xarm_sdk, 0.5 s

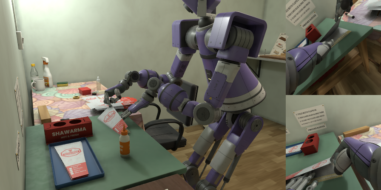R 505 -195 67, 24 67 -71, 95 -32 2, 0, tips 21 44 80, 17 47 124, 6 43 74, -10 40 67. L 395 -87 -8, -2 0 -100, -100 2 2, 30, tips 56 -104 74, 27 -143 97, 5 -153 102, -18 -145 97. Base. Camera 675 989 458, -27 -92 -27, -96 29 -1
right.set_servo_cartesian([504.6, -194.7, 66.6, 178.5, -45.1, 72.6])
right.set_gripper_position(0)
right.move_thumb(21.1, 43.8, 80.3)
right.move_index(17.4, 46.6, 123.9)
right.move_middle(5.9, 43.5, 74.3)
right.move_ring(-10.0, 40.0, 66.5)
left.set_servo_cartesian([394.8, -87.2, -8.4, 178.9, 0.2, -91.3])
left.set_gripper_position(262)
left.move_thumb(55.6, -103.8, 73.9)
left.move_index(26.6, -143.3, 97.0)
left.move_middle(4.8, -153.3, 102.3)
left.move_ring(-17.8, -144.6, 97.3)
base.move(0.0, 0.0, 0.0)

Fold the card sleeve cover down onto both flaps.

right.set_servo_cartesian([502.6, -195.8, 60.6, 166.7, -41.3, 92.8])
right.move_thumb(21.1, 43.9, 80.1)
right.move_index(17.4, 47.8, 124.2)
right.move_middle(6.0, 43.5, 74.6)
right.move_ring(-9.8, 39.7, 66.1)
left.set_servo_cartesian([369.0, -93.2, 10.4, 177.8, 0.2, -91.4])
left.set_gripper_position(231)
left.move_thumb(55.6, -103.8, 73.8)
left.move_index(26.6, -143.1, 96.8)
left.move_middle(4.6, -148.6, 107.3)
left.move_ring(-17.8, -144.7, 97.6)
base.move(-0.1, 0.1, 0.0)
